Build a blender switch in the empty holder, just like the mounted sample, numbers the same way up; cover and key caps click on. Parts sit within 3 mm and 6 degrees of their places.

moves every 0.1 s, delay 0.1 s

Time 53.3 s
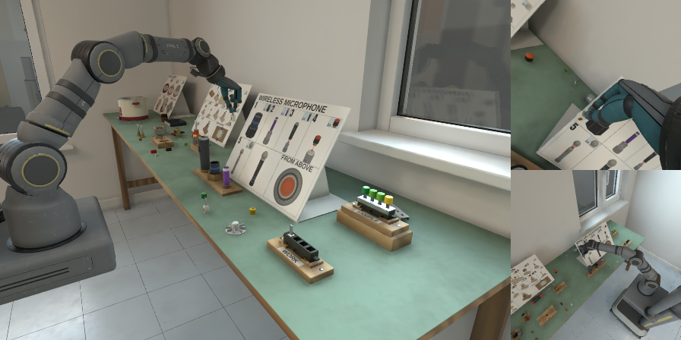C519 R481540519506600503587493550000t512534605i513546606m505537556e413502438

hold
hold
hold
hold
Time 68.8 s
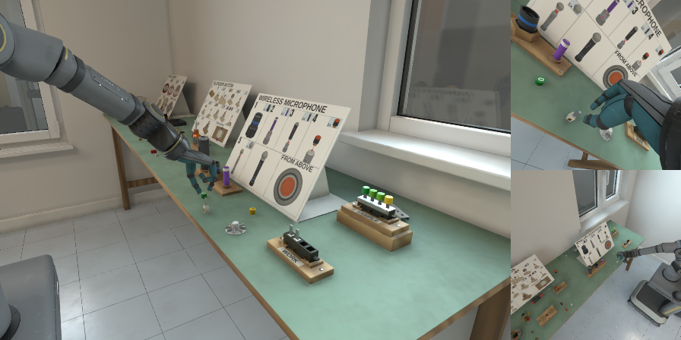C519 R468577434506600503593493537006t513526605i513553605m506537562e406494362

R500521507t500507499i500496500
R500520505t500506500
R500513501t500504500i500496500
Rt500504500i500496500
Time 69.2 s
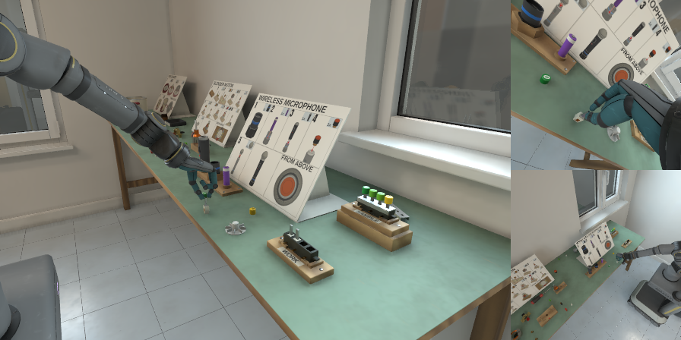C519 R468584436506600502593493536000t513532605i513549605m506537562e406496367

R501502499t500505500i500496500
Ri501496500
Rt501503499i501497499
Rt501505497i501494497m500500497
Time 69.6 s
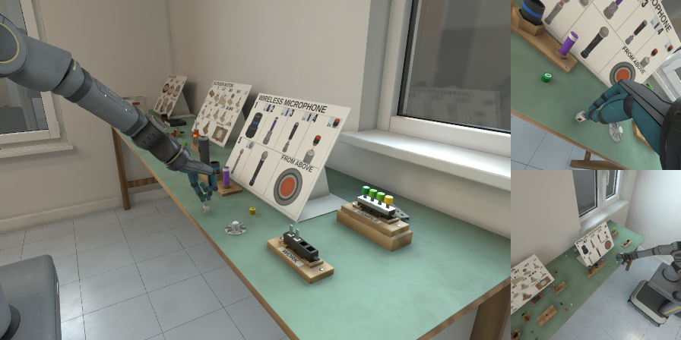C519 R468584436506600503593493536000t513534605i514547606m506537562e406497367

hold
Rt501508498i501492498
Rm500500497
hold
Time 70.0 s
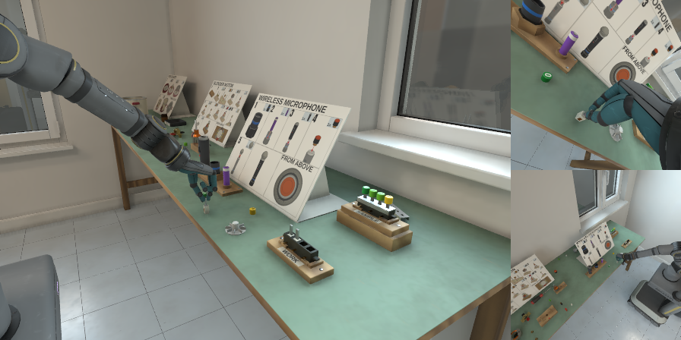C519 R468584436506600503593493536000t513534605i514547606m506537559e406497367

R501493499
R502481498m500500498
R509465492
R519450482500499500500
